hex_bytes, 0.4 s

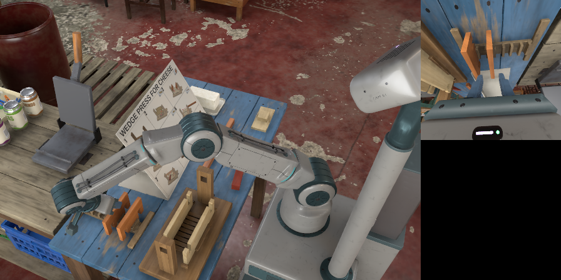R -297 966 698, 23 82 52, -92 1 40, 36. Base. Camera 1888, 0 71 70, 100 0 0

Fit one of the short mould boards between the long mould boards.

83F81385880E7F3805AD2800800800
